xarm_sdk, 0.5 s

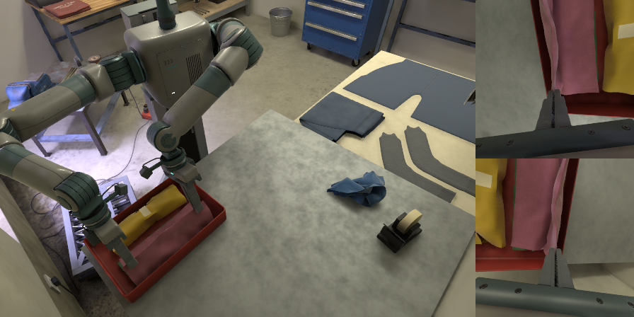R 653 -468 111, 30 7 -95, 93 19 31, 3. L 604 -234 111, 31 7 -95, -93 -20 -31, 3. Base. Camera 1130 -391 887, -59 35 -73, 56 83 -5
right.set_servo_cartesian([653.3, -467.6, 111.2, 161.9, -0.1, 101.8])
right.set_gripper_position(17)
left.set_servo_cartesian([604.1, -234.3, 110.6, -161.7, 0.1, -78.0])
left.set_gripper_position(17)
base.move(0.0, 0.0, 0.0)

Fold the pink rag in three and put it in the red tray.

right.set_servo_cartesian([633.8, -470.9, 101.0, 159.5, 0.1, 101.8])
right.set_gripper_position(22)
left.set_servo_cartesian([584.0, -238.5, 100.7, -159.2, 0.1, -78.0])
left.set_gripper_position(22)
base.move(-0.1, -0.1, 0.0)
